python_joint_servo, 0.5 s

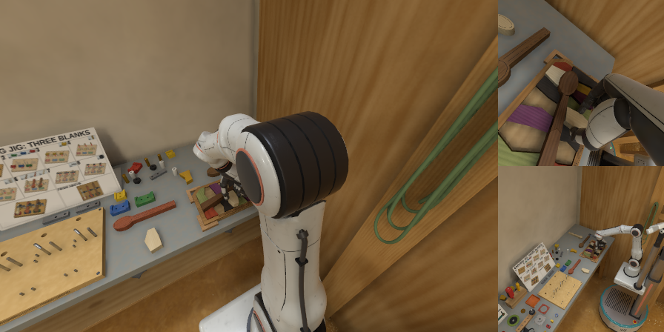R joints 2 7 119 -47 68 87, 513 -82 42, 0 24 -97, -4 -97 -24, 19, tips 21 39 176, 22 95 178, 9 64 89, -14 60 79, -31 59 72. Torso joints 469. Base. Camera 15 116 672, 66 -36 -66, -48 -88 0
arm.servo_j([0.030, 0.114, 2.077, -0.813, 1.194, 1.519])
arm.gripper.move(0.019)
arm.move_thumb(0.021, 0.039, 0.176)
arm.move_index(0.022, 0.095, 0.178)
arm.move_middle(0.009, 0.064, 0.089)
arm.move_ring(-0.014, 0.060, 0.079)
arm.move_little(-0.031, 0.059, 0.072)
torso.move(0.469)
base.move(0.000, 0.000, 0.000)

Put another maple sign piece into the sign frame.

arm.servo_j([0.033, 0.123, 2.073, -0.827, 1.188, 1.530])
arm.gripper.move(0.004)
arm.move_thumb(0.022, 0.049, 0.174)
arm.move_index(0.023, 0.086, 0.176)
arm.move_ring(-0.014, 0.061, 0.079)
arm.move_little(-0.030, 0.059, 0.072)
